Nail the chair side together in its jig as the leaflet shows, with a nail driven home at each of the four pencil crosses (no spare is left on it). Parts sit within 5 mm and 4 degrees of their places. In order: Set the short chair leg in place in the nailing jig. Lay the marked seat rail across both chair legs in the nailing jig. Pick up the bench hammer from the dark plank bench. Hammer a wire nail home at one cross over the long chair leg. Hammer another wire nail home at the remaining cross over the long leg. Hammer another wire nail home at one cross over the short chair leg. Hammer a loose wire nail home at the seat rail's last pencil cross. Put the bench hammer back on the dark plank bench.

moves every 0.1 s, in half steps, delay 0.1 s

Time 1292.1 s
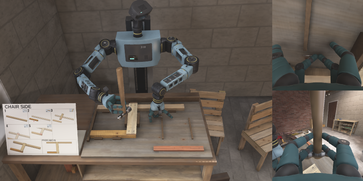C538 R464714481577499436436498423016t519484630i519516631m481517631r481483630e389725586 L512765511493600496401493490112t519544634i519408615m481493630r481508630e573703564

Lt500528489
Lt500523489
Lt500516492
Lt500511494
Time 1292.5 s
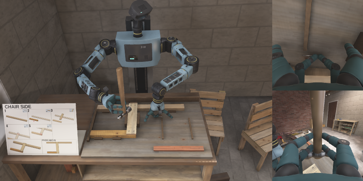C538 R464714481577499436436498423016t519484630i519516631m481517631r481483630e389725586 L512765511493600496401493490112t519578624i519408615m481493630r481508630e573703564

Lt500509494
hold
hold
hold
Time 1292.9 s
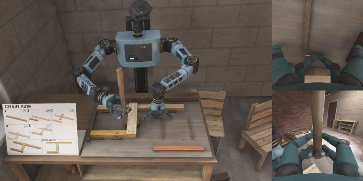C538 R464714481577499436436498423016t519484630i519516631m481517631r481483630e389725586 L512765511493600496401493490112t519591616i519408615m481493630r481508630e573703564

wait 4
L499500504500504500500
L498500506500506500500
L502498504500506500500
L507498504
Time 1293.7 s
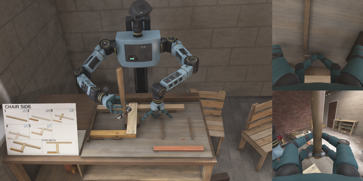C538 R464714481577499436436498423016t519484630i519516631m481517631r481483630e389725586 L512766511493600497401493492112t519592615i519408615m481493630r481508630e573703564

L513498503
L517498504
L520498504
L520498504
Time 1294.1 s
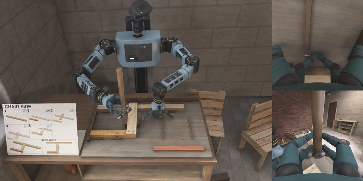C538 R464714481577499436436498423016t519484630i519516631m481517631r481483630e389725586 L514766511493600497400493493112t519592615i519408615m481493630r481508630e575703565

L520498504
L520498504
L520498504
L519498503
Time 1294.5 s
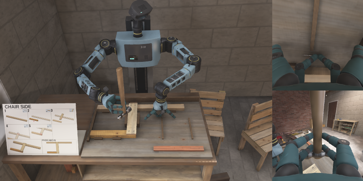C538 R464714481577499436436498423016t519484630i519516631m481517631r481483630e390725586 L517765511493600497400493493112t519592615i519408615m481493630r481508630e577703566

L519500503
L520500504
L519498506
Rt499524488i501463477m501463477r501537477 L516498506
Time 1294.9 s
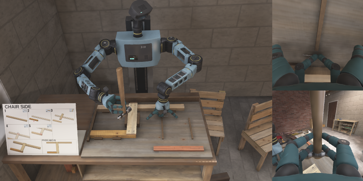C538 R464714481577499436436498423016t519484630i519516631m481517631r481483630e390725586 L521766511493600497400493493112t519592615i519408615m481493630r481508630e580703567

Ri501463477m501463477r501537477 L510498503
Ri501463476m501463476r501537477
hold
hold
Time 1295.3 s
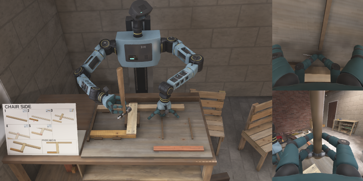C538 R464714481577499436436498423016t518484630i519516631m481517631r481483630e390725586 L522766512493600497400493493112t519592615i519408615m481493630r481508630e581703568

hold
L499498504500508500500
L498498506500516500500e494494498
L498498506500524500500
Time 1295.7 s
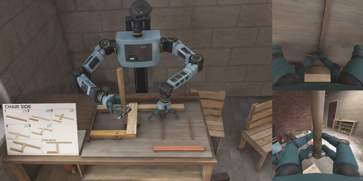C538 R464714481577499436436498423016t518484630i519516631m481517631r481483630e390725586 L522766512493600497400493496112t519592615i519408615m481493630r481508630e581703568

L496498507500526500500
L496500507500526500500
L496498507500524500500
L503498505500516500500
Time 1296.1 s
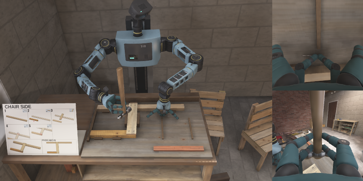C538 R464714481577499436436498423016t518484630i519516631m481517631r481483630e390724586 L522766513493600498401493511112t519592615i519408615m481493630r481508630e580702567

L507498504
L514498502
L516498500
L518498500
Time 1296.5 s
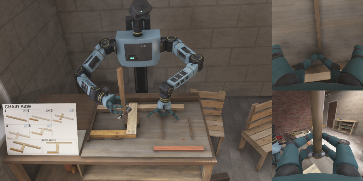C538 R464714481577499436436498423016t518484630i519516631m481517631r481483630e390724586 L523765513493600499402493516112t519592615i519408615m481493630r481508630e581703568

L518498500
L520498501
L520498501
L518500500
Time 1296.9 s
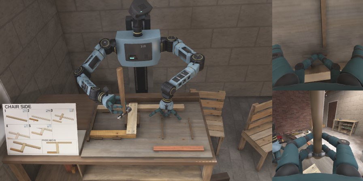C538 R464714481577499436436498423016t518484630i519516631m481517631r481483630e390724586 L526765512493600499402493516112t519592615i519408615m481493630r481508630e583702569

L518500500
L518498500
L518498500
L518498500
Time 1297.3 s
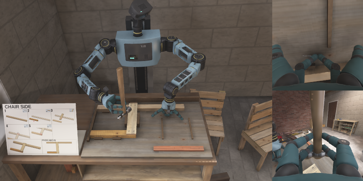C538 R464714481577499436436498423016t518484630i519516631m481517631r481483630e390724586 L530766512493600499402493516112t519592615i519408615m481493630r481508630e584703570

L516498500
L511498502
hold
hold
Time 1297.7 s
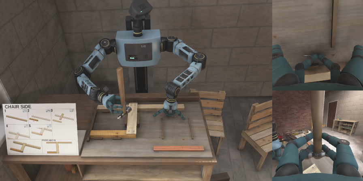C538 R464714481577499436436498423016t518484630i519516631m481517631r481483630e390724586 L532765512493600499402493516112t519592615i519408615m481493630r481508630e586702571

hold
hold
L499498504500508500500
L498498506500516500500
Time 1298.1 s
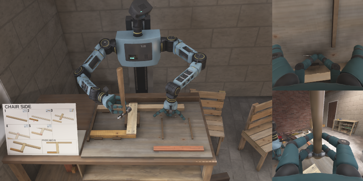C538 R464714481577499436436498423016t518484630i519516631m481517631r481483630e390724586 L532765512493600499402493517112t519592615i519408615m481493630r481508630e586702571

L495498506500520500500
L495500506500522500500
L498500506500520500500
L500498506499516502500
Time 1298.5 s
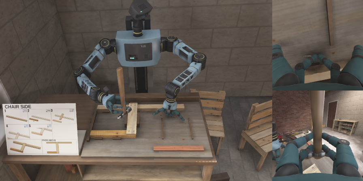C538 R464714481577499436436498423016t518484630i519516631m481517631r481483630e390724586 L531766512493600500404493529112t519592615i519408615m481493630r481508630e585703570

L506498502499510502500
L511498499
L515498497
L517498496
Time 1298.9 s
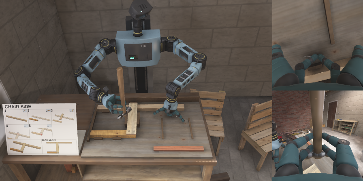C538 R464714481577499436436498423016t518484630i519516631m481517631r481483630e390724586 L532766512492600500406493534112t519592615i519408615m481493630r481508630e586703571

L520498496
L520498496
L520498496
L518498494
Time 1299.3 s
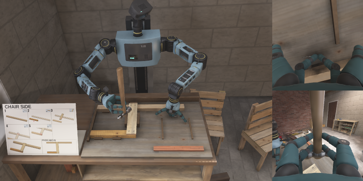C538 R464714481577499436436498423016t518484630i519516631m481517631r481483630e390724586 L536765511492600500406493534112t519592615i519408615m481493630r481508630e587703572

L517498496
L517498496
hold
hold
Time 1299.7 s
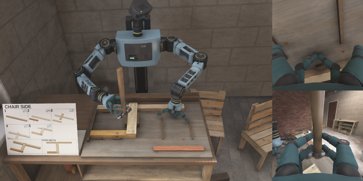C538 R464714481577499436436498423016t518484630i519516631m481517631r481483630e390724586 L539765510492600500406493534112t519592615i519408615m481493630r481508630e588703572

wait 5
L499498502
hold
hold
hold
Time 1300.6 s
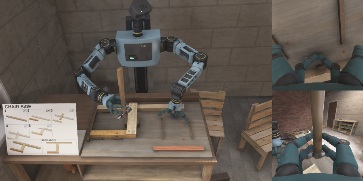C538 R464714481577499436436498423016t518484630i519516631m481517631r481483630e390724586 L539765509492600500406493534112t519592615i519408615m481493630r481508630e588703572

L500498503500492500500
L502498504500484500500
L503498503500478500500
L503500503500476500500
L506500502500482500500
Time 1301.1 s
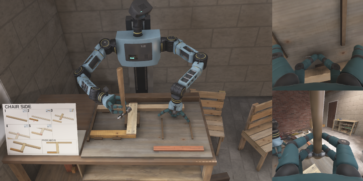C538 R464714481577499436436498423016t518484630i519516631m481517631r481483630e390724586 L539765509492600499404493527112t519592615i519408615m481493630r481508630e588703572

L509498502
L513498500
L517498499
Rt501525487i500463477 L518498497
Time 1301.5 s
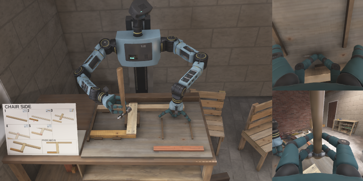C538 R464714481577499436436498423016t518484630i519516631m481517631r481483630e390724586 L540766509492600499402493519112t519592615i519408615m481493630r481508630e589703573

L518498497
L517498499
L517498499
L517498499
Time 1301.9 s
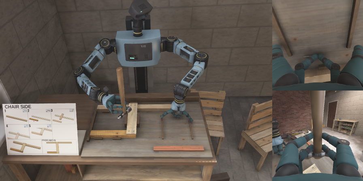C538 R464714481577499436436498423016t519484630i519516631m481517631r481483630e390724586 L544766508492600499402492519112t519592615i519408615m481493630r481508630e590703573

L516498500
L510498501
hold
hold
